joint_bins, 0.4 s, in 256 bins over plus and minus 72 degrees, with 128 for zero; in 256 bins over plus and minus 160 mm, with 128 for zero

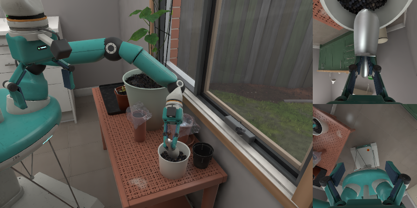R joints -27 28 74 -18 87 40, 485 -84 480, 0 0 -100, -18 -98 0, 96. L joints 21 66 53 38 65 56, 659 217 185, 22 -77 -60, 98 19 11, 17. Torso joints 439. Camera 861 -362 702, -35 79 -50, 91 42 2

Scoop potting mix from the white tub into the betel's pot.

128 128 128 128 128 128 255 133 141 112 129 135 126 0 128
